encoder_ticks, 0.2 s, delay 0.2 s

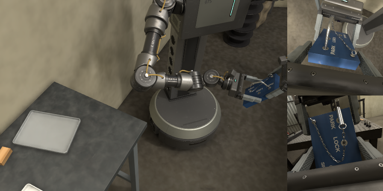R joints 66 34 -99 118 26 -26 -121, 550 17 161, 60 80 0, 80 -60 -1, 100. L joints 114 8 -116 69 -62 55 -147, 569 42 207, -28 -37 -89, -80 60 0, 110. Torso joints 702. Camera 1132 -673 1047, -61 18 -77, 29 96 0
2793,2438,926,3392,2343,1754,666,100,3350,2139,733,2833,1347,2674,380,110,702

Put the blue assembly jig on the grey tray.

2756,2498,937,3428,2381,1742,651,90,3427,2103,627,2740,1336,2824,308,110,702
